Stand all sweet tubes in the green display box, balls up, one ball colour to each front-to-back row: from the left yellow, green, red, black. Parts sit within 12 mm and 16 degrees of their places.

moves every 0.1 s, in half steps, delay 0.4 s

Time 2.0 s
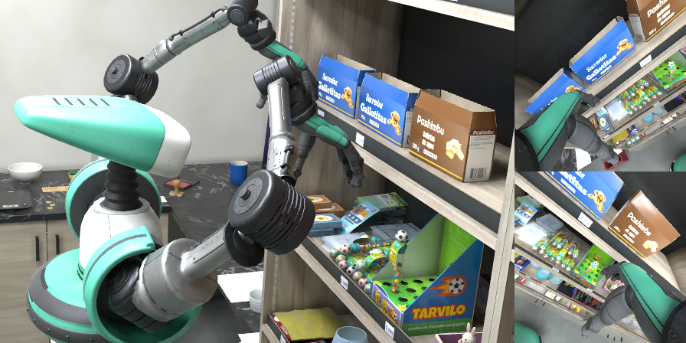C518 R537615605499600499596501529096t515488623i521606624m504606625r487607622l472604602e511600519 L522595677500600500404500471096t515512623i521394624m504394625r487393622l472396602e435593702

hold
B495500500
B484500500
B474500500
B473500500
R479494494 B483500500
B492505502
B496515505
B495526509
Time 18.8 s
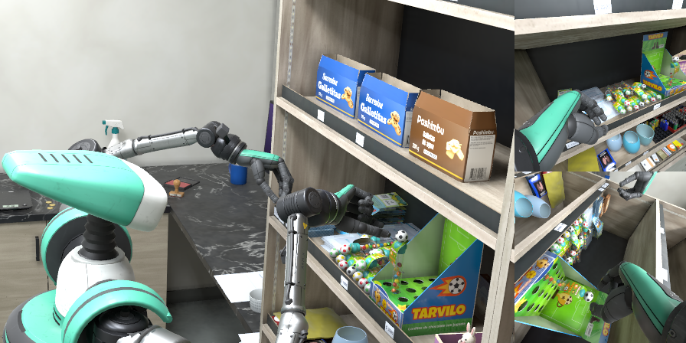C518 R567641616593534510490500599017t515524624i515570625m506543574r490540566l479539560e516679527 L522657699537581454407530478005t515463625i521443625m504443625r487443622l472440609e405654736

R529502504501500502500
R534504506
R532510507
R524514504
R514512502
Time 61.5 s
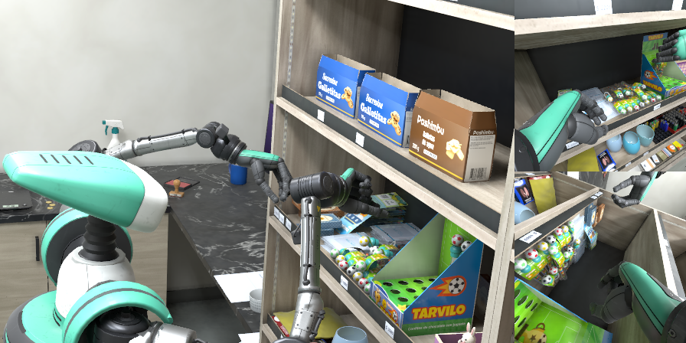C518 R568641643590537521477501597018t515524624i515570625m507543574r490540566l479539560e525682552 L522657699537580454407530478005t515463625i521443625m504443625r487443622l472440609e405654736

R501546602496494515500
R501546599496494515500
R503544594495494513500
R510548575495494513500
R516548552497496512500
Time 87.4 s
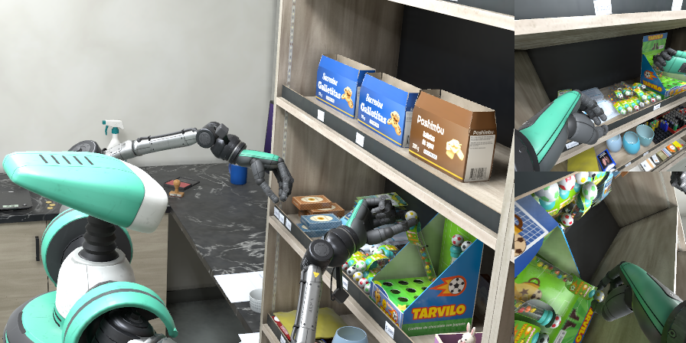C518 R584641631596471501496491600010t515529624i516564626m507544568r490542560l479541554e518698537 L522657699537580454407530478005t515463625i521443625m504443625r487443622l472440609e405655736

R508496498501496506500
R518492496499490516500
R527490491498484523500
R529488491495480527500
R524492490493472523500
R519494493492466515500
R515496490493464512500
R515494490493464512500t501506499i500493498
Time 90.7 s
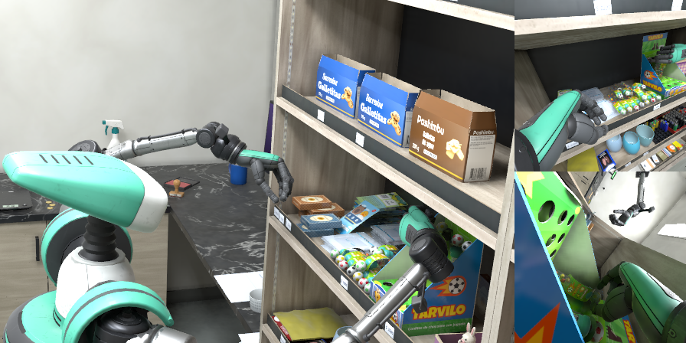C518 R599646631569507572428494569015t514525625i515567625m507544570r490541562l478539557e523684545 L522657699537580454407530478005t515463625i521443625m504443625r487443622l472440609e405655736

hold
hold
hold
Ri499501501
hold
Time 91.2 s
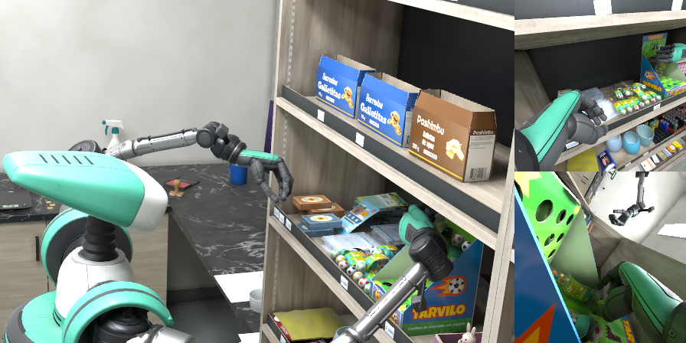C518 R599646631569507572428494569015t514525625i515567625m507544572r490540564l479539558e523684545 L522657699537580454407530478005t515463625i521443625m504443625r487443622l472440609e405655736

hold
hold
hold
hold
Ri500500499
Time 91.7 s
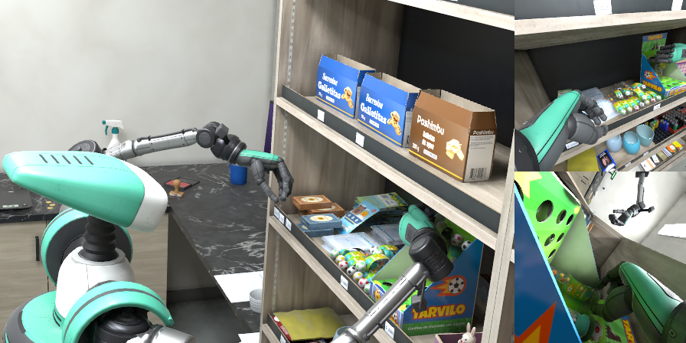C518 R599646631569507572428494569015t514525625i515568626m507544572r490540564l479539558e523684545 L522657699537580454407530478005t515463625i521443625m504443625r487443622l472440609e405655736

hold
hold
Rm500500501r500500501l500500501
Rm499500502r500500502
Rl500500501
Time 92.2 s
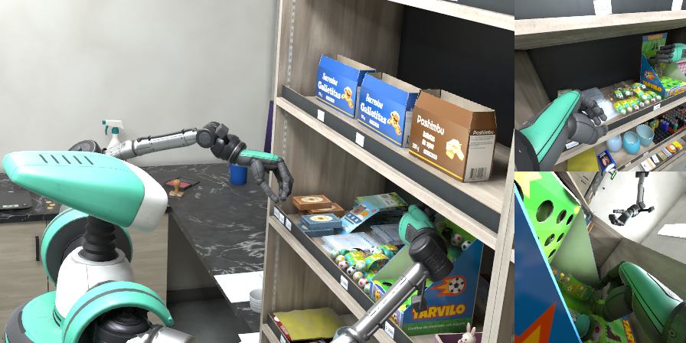C518 R599646631569507572428494569015t514525625i515568626m507544572r490540564l479539558e523684545 L522657699537580454407530478005t515463625i521443625m504443625r487443622l472440609e405655736

Rl500500501
Rm500500501
hold
hold
hold
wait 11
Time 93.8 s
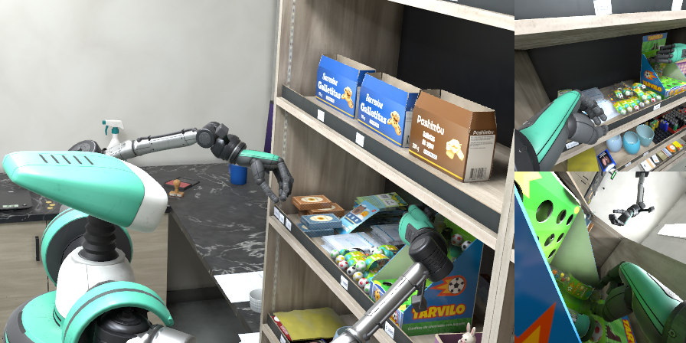C518 R599646631569507572428494569015t514525625i515568625m506544574r490540566l478539559e523684545 L522657699537580454407530478005t515463625i521443625m504443625r487443622l472440609e405655736

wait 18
R495500494505500496500
R487498486507500492500
R476498478512502488500
R467492474514506487500t501498499i500502500
R456486482505514493500e476514441
R446476495494522501500e473484435
R438468505487528506500e475454439
R435470514485530510500
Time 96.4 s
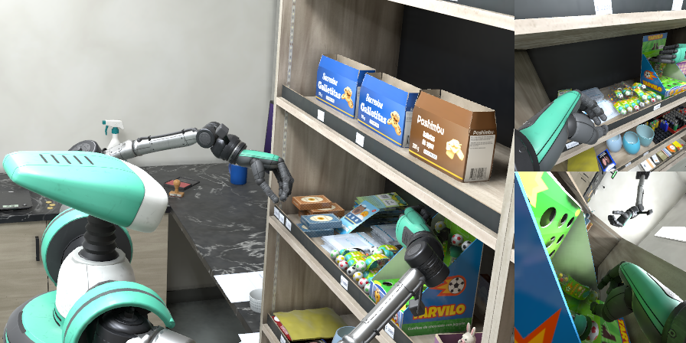C518 R596645629570500572428494569015t514525625i515568625m506544574r490540566l478539559e522688541 L522657699537580454407530478005t515463625i521443625m504443625r487443622l472440609e405655736

R435480527485532514500
R436494542486532518500
R436504556490534520500
R437512562493532521500
R446516557492528524500
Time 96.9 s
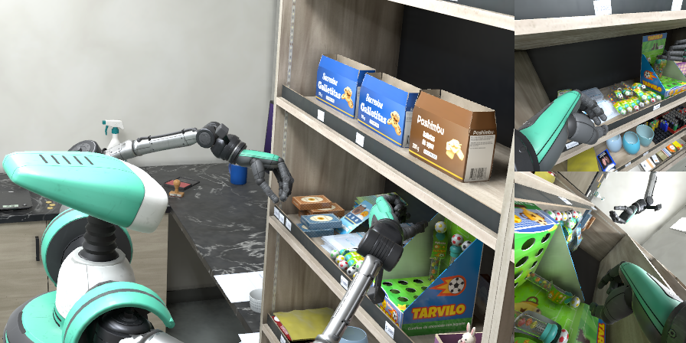C518 R584640627582503557443498582018t515523624i515570625m506544574r490540566l478539559e515683527 L522656699537580454407530478005t515463625i521443625m504443625r487443622l472440609e405655736

R458520547492522529500
R472524534492514533500
R484528526491508536500
R488530521490506538500
R490530520491504540500
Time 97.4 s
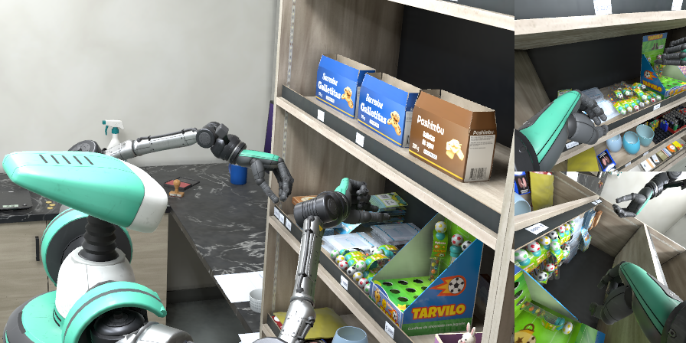C518 R568642639592523532467500594018t515523624i515570625m506544574r490540566l478539559e517671531 L522657699537580454407530478005t515463625i521443625m504443625r487443622l472440609e405655736

R491530522492504539500
R491530522491504537500e507484537
R491530522491504537500
R494532519491504536500
R501542515493502528500
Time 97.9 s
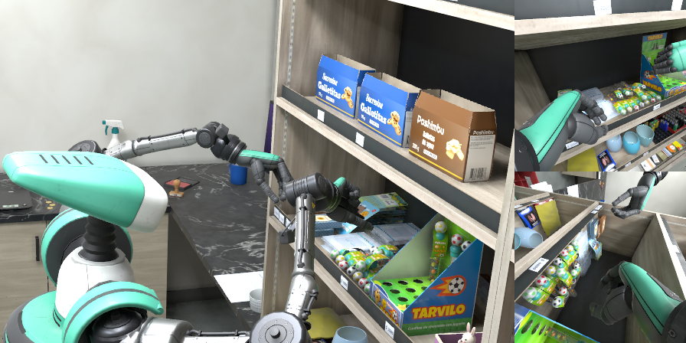C518 R563650646582553521476499597018t515523624i515570625m506544574r490540566l478539559e521666542 L522657699537580454407530478005t515463625i521443625m504443625r487443622l472440609e405655736

R510546511497502517500
R514544506499500507500
R512532503499500503500
R507518501
hold
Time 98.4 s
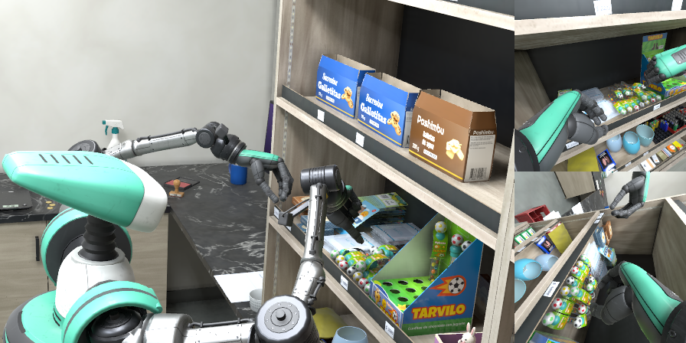C518 R561660651563577514479500598018t515523624i515570625m506544574r490540566l478539559e523664551 L522657699537580454407530478005t515463625i521443625m504443625r487443622l472440609e404654736

hold
hold
hold
hold
hold
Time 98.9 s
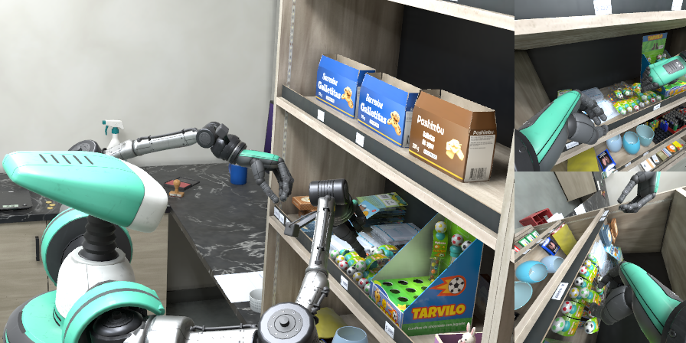C518 R563667652560579513479500598018t515523624i515570625m506544574r490540566l478539559e523667551 L522657699537580454407530478005t515463625i521443625m504443625r487443622l472440609e404654736

hold
hold
hold
hold
hold
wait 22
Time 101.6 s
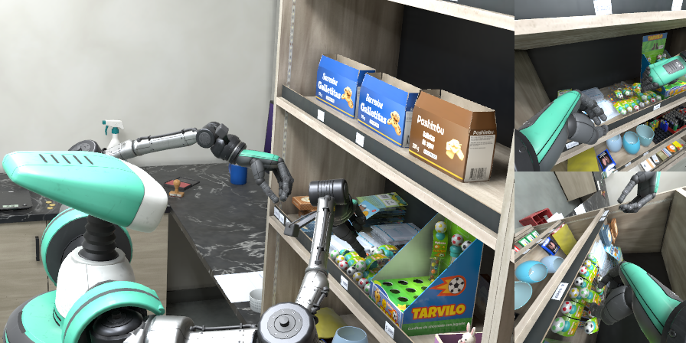C518 R563667652560579513479500598018t515523624i515570625m506544574r490540566l478539559e523667551 L522657699537580454407530478005t515463625i521443625m504443625r487443622l472440609e404654736

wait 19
R497506499502498495500
R496512500504494489500
R497522499504488480500
R498526501506486475500
R500532500506484475500
R501530502507486477500
R505528502504490485500e495518476
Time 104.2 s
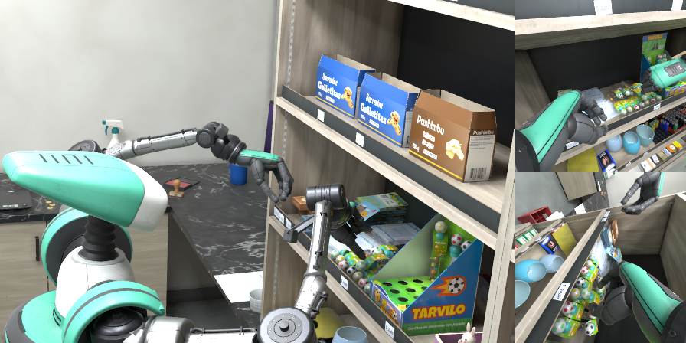C518 R562669652563576516477499597018t515523624i515570625m506544574r490540566l478539559e523668550 L522657699537580454407530478005t515463625i521443625m504443625r487443622l472440609e404654736

R506524504503494492500
R506516504501498497500
R505512502
hold
hold
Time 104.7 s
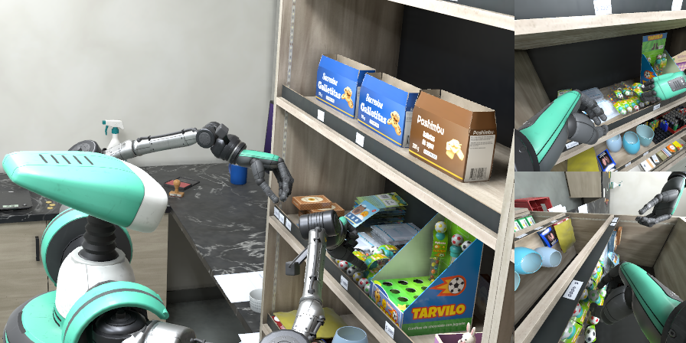C518 R563675653574562527466500594018t515523624i515570625m506544574r490540566l478539559e522675543 L522657699537580454407530478005t515463625i521443625m504443625r487443622l472440609e405655736

hold
Rt500504500i500496500
hold
hold
Rt500503500i500496500
Ri500496500
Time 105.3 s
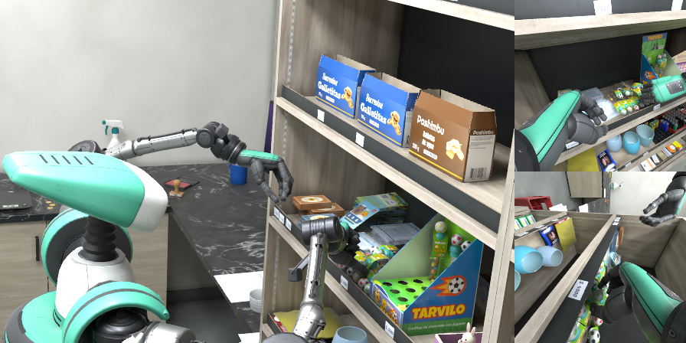C518 R564678653574561527466500594018t515523624i515570625m506544574r490540566l478539559e522676542 L522657699537580454407530478005t515463625i521443625m504443625r487443622l472440609e405655736

Rt500503500i500496500
Rt500499500i500499500
Rm500500499
Rr500500499l501501499
Rt500502500i500498499m500500498
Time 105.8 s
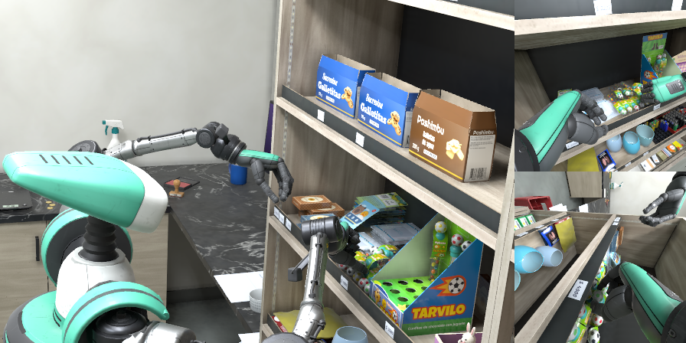C518 R564677653574561527466500594011t515528624i515565625m506544574r490540566l478539559e522676542 L522657699537580454407530478005t515463625i521443625m504443625r487443622l472440609e405655736

hold
hold
Ri500499500
Rt500501500
Ri500499500
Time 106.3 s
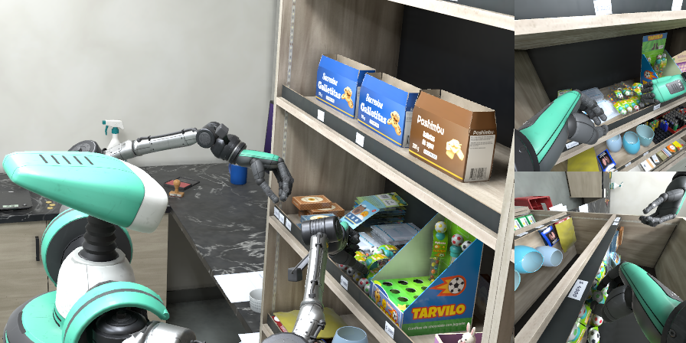C518 R564677653574561527466500594012t515527624i515564625m506544573r490540565l479540558e522676542 L522657699537580454407530478005t515463625i521443625m504443625r487443622l472440609e405655736

Rt500499500i500501500
Rt500498500
Rt500497500i500503500
hold
Rt500499500i500503500m500500501r500500501
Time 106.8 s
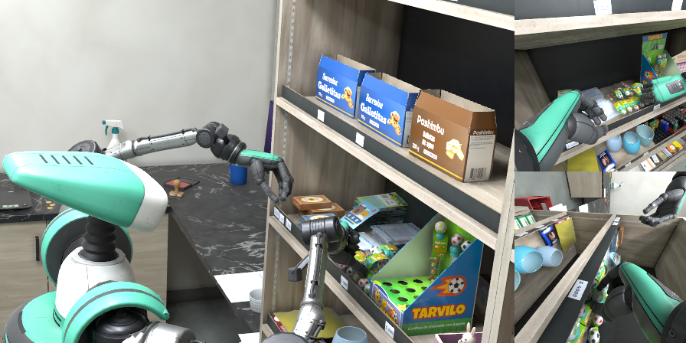C518 R564677653574561527466500594012t515527624i515564625m506544572r490540565l479540558e522676542 L522657699537580454407530478005t515463625i521443625m504443625r487443622l472440609e405655736

Ri500502500l500500501
Ri500502500
R503498501m500500501
hold
R503498501
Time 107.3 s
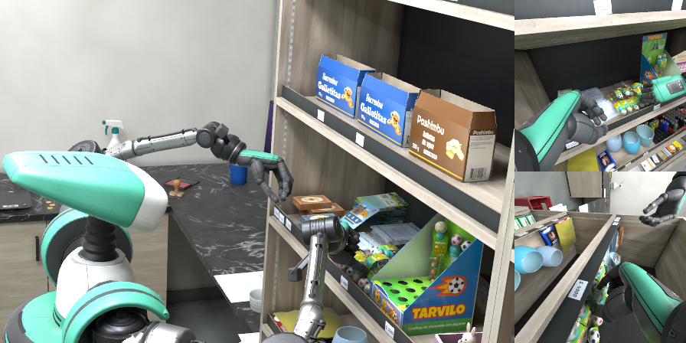C518 R564677653574561527466500594016t515524624i516567625m506544573r490540565l479540558e522676542 L522657699537580454407530478005t515463625i521443625m504443625r487443622l472440609e405655736

R502498499t500501500
R502498499t500506500i500496500
hold
Rt500505500i500496500
Rt500500499i499500500
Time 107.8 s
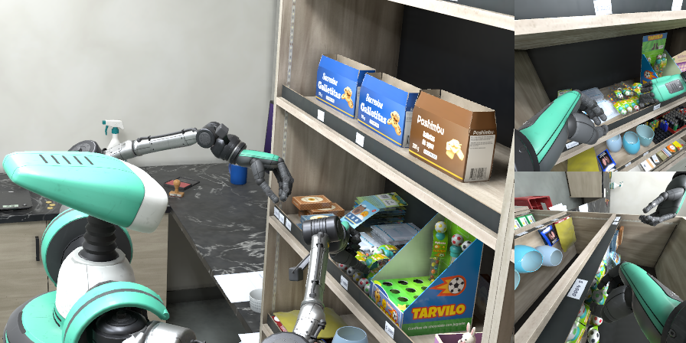C518 R565677653574562527466500594017t515524624i516568625m506544574r490540566l479540559e522676542 L522657699537580454407530478005t515463625i521443625m504443625r487443622l472440609e405655736

Rt500501500i500499500
Rm500500499r500500499l500500499
Rt500502500
Ri500498499
Rm500500499
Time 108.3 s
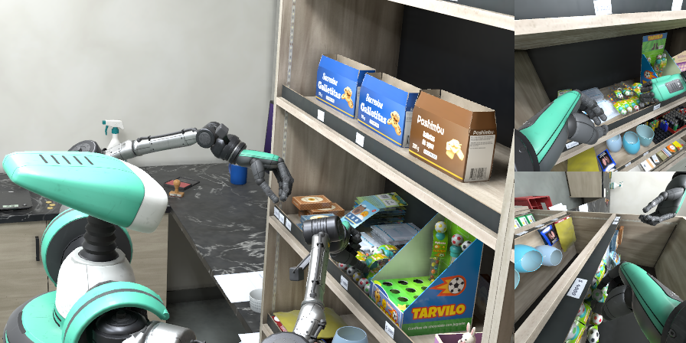C518 R565677653574561527466500594011t515529624i515566626m506544574r490540566l479540559e522676542 L522657699537580454407530478005t515463625i521443625m504443625r487443622l472440609e405655736

Rr500500499
Ri500498500
hold
hold
R500494500501500497500
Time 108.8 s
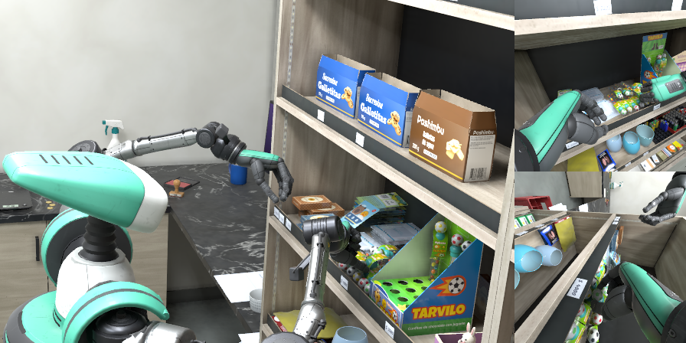C518 R565677653574561527466500594011t515529625i515565625m506544573r490540565l478540558e522676542 L522657699537580454407530478005t515463625i521443625m504443625r487443622l472440609e405655736

R500486500503500492500
R502470499505500487500
R504456500508500480500
R508444503511500472500
R513438505511500468500
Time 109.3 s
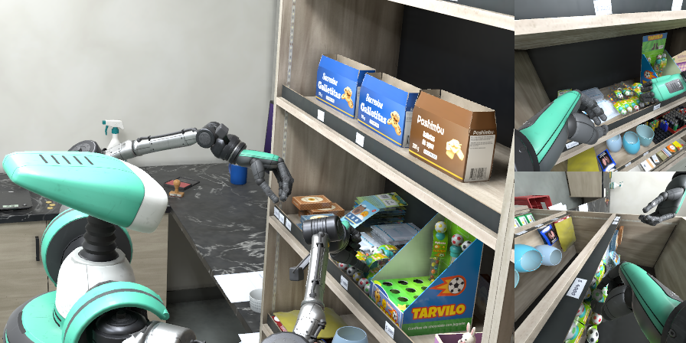C518 R565676653575560527466500594011t515529625i515565626m506544572r490540564l478540558e522676542 L522657699537580454407530478005t515463625i521443625m504443625r487443622l472440609e405655736

R521438507512500465500
R527442509512500465500
R530448512512500465500
R535454512512500465500
R537462513511500468500
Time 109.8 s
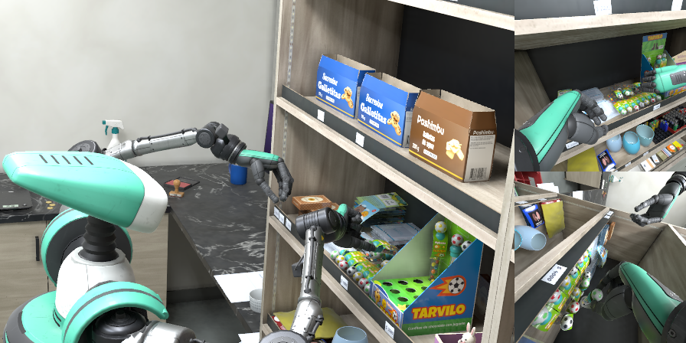C518 R568663654586541531466500594011t515529625i515565626m506544572r490540564l478540558e522675541 L522657699537580454407530478005t515463625i521443625m504443625r487443622l472440609e405655736

R537468513510500471500
R532476511508500476500
R524484508507500483500
R514492506504500489500
R505496502502500495500
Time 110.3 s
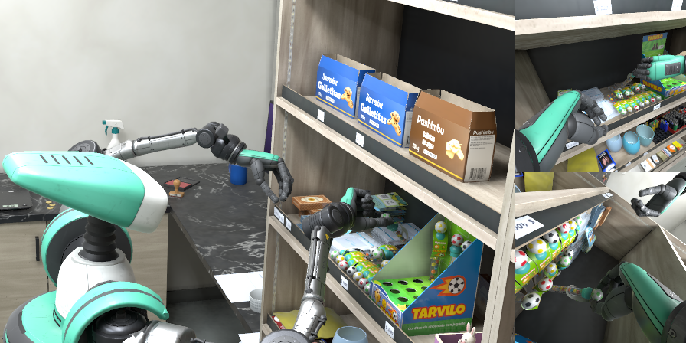C518 R577650657593512534466500594011t515529625i515565626m506544572r490540564l478540558e523676543 L522657699537580454407530478005t515463625i521443625m504443625r487443622l472440609e405655736

hold
hold
hold
hold
R500500500
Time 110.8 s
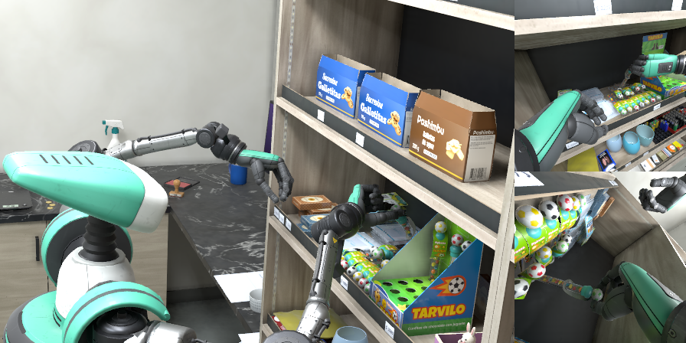C518 R581647659594500534466500594011t515529625i515565626m506544572r490540564l478540558e523677546 L522657699537580454407530478005t515463625i521443625m504443625r487443622l472440609e405655736

hold
hold
hold
hold
R500498500t500504499i500497499
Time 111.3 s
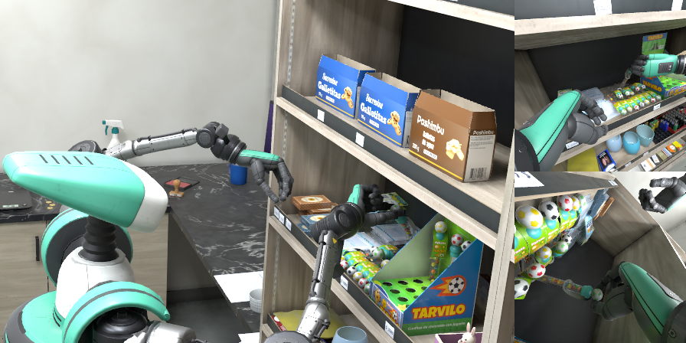C518 R581647659594500534466500594011t515529625i515565626m506544572r490540564l478540558e523677546 L522657699537580454407530478005t515463625i521443625m504443625r487443622l472440609e405655736

Rt501509498i501492498m500500499r500500499l501500499
R500496500t501513497i501488497m500500497r500500497l501500498
R497492499t501514496i502487496
R495482498m500500497r500500497l501500498
R487472495m500500497r500500497l501501498e497482495
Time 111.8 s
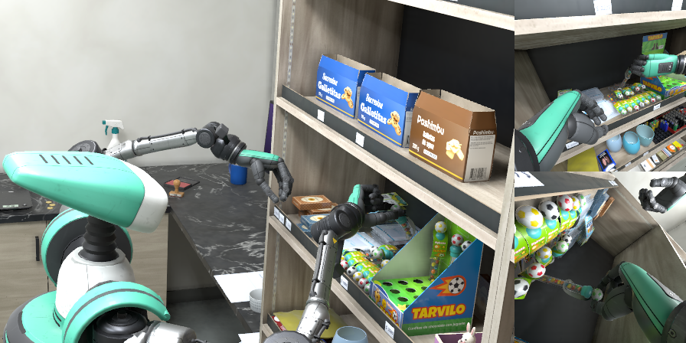C518 R581647659594500534466500594010t515529624i515565625m506544572r490540564l478540558e523677546 L522657699537580454407530478005t515463625i521443625m504443625r487443622l472440609e405655736

R469460491501502502500m500500497l500500498e496474491
R449452487499506503500m500500497r500501497l500500498
R427450482500510504500
R410458479500514504500m500500497r500501498l500501498
R398470474503522505500
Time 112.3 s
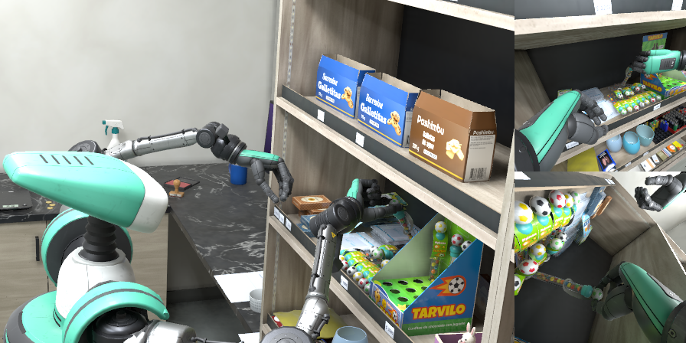C518 R580643659594500534466500594008t515531624i516564625m507544568r490540560l479540555e523676546 L523657699537580454407530478005t515463625i521443625m504443625r487443622l472440609e405655736

R397480472506528504500
R414490460508528503500m500501498r500501498l500501499
R442494444507524501500
R480498421504518500500
R507500403503512501500
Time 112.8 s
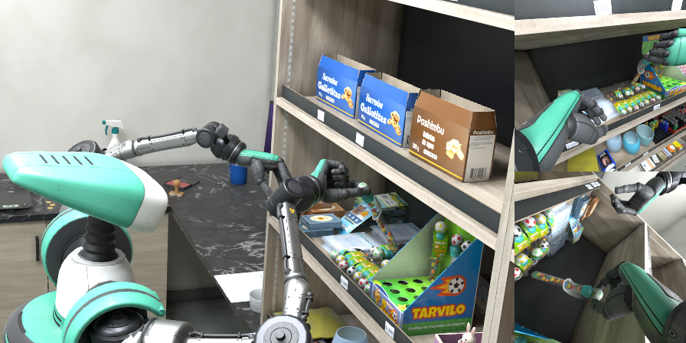C518 R559633653597503522478498598008t515531624i516564625m507544564r490541557l478541552e522669544 L522657699537580454407530478005t515463625i521443625m504443625r487443622l472440609e405655736

R520502395501510502500e464514411
R523502396501508502500e456514410
R519498406500506500500e454516418
R519500420501504502500e454518429
R515500439e461512448
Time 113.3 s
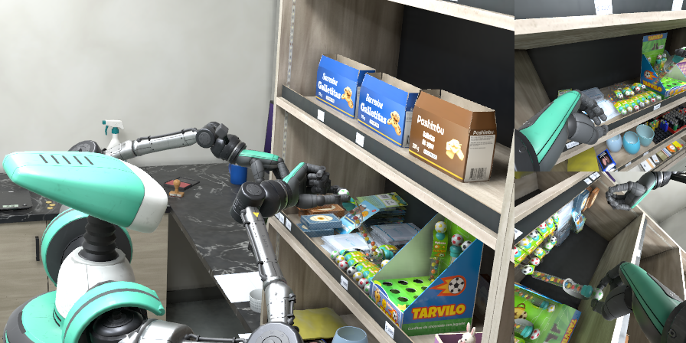C518 R551632634600503506494493600009t515531624i516564625m507545562r490542556l478542551e519668536 L522657699537580453407530478005t515463625i521443625m504443625r487443622l472440609e405655736

R511500459
R506500481
R504500494
hold
hold
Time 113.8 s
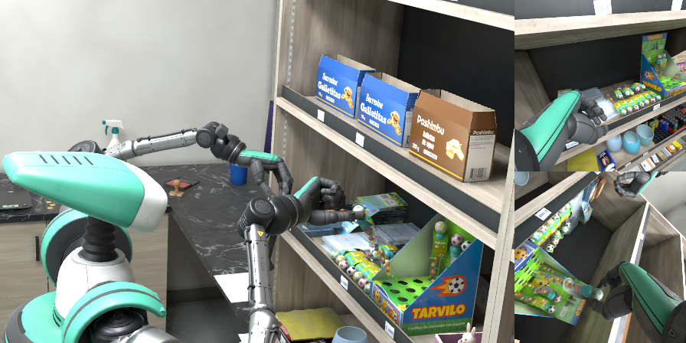C518 R555633614600504503498493600009t516531624i516564625m507545562r490542556l478542551e508672517 L522657699537580454407530478005t515463625i521443625m504443625r487443622l472440609e405655736

hold
hold
hold
hold
hold
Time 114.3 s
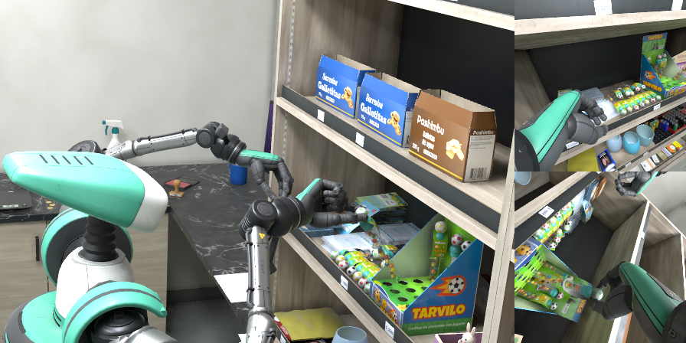C518 R556633612600504503498493600009t516531624i516564625m507545562r490542556l478542551e506673514 L522657699537580454407530478005t515463625i521443625m504443625r487443622l472440609e405655736

hold
R513500505
R529502510501500502500t500511497i501489497r500501500l500500499
R545504516503500505500t500510497i501490498
R556504519503500507500i501491498
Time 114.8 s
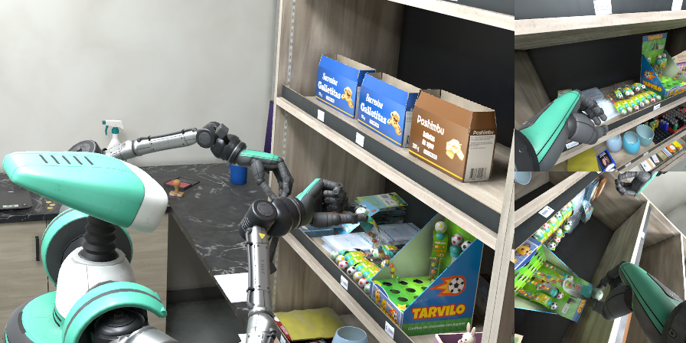C518 R556633612600504503498493600009t516531624i516564625m507545562r490542556l478542551e506673515 L522657699537580454407530478005t515463625i521443625m504443625r487443622l472440609e405655736

R563502520503502507500t500509498
R561502521503502507500t500508498i501491498
R559504520503500507500
R558504519504500505500
R552504515504500505500
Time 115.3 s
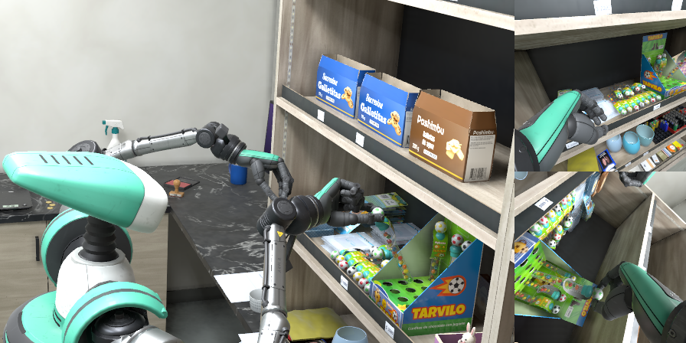C518 R566634615600508502498491600009t515531624i515565626m507545562r490543556l478542551e509673518 L522657699537580454407530478005t515463625i521443625m504443625r487443622l472440609e405655736

R539502512t501508498m500500501
R521500507501500502500
Re500496500
hold
hold
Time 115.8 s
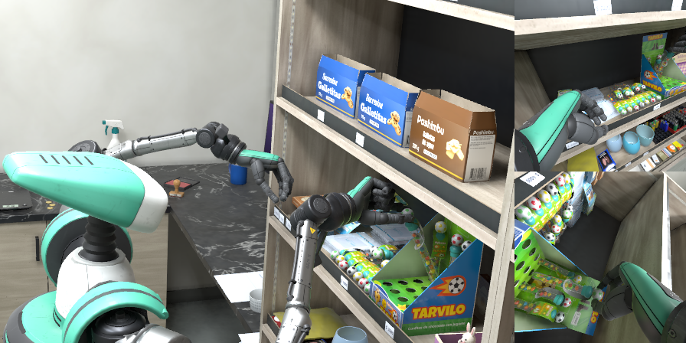C518 R580635620599514502500488599009t515531624i515565626m507545562r490543556l478542551e515674526 L522657699537580454407530478005t515463625i521443625m504443625r487443622l472440609e405655736

hold
hold
hold
hold
hold
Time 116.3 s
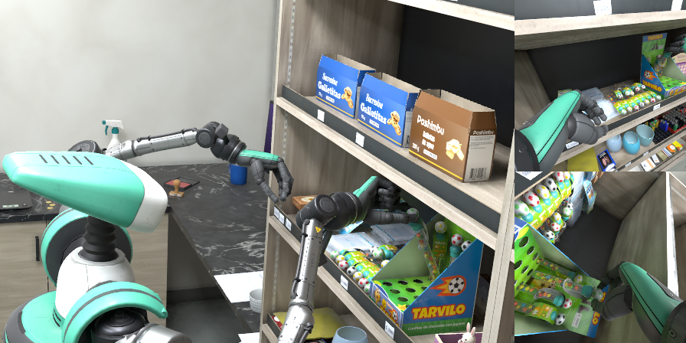C518 R582635621599514502500488599009t515531624i515565626m507545563r490543556l478542551e516673527 L522656699537580454407530478005t515463625i521443625m504443625r487443622l472440609e405655736

hold
R502502504
R503504507
R503506507
R502506504
R498510501
